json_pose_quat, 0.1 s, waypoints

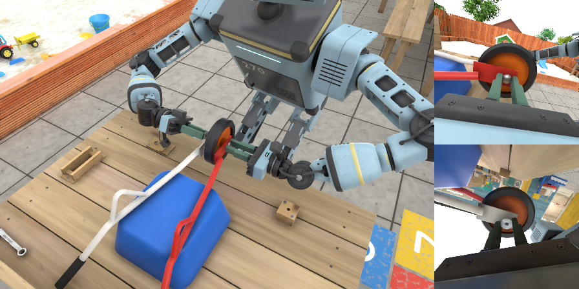R 476 16 135, -15 99 0, -85 -13 -51, 23. L 459 114 133, 16 -99 0, -99 -16 1, 20. Base. Camera 972 479 758, -55 -45 -70, -63 77 0
{"right": {"position": [0.476, 0.016, 0.135], "rotation": [0.585, -0.640, 0.302, 0.396], "gripper": 0.023}, "left": {"position": [0.459, 0.114, 0.133], "rotation": [0.462, 0.540, -0.456, 0.536], "gripper": 0.020}, "base": [0.000, 0.000, 0.000]}

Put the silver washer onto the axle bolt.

{"right": {"position": [0.472, 0.027, 0.134], "rotation": [0.584, -0.642, 0.305, 0.392], "gripper": 0.021}, "left": {"position": [0.459, 0.114, 0.134], "rotation": [0.460, 0.538, -0.456, 0.539], "gripper": 0.016}}
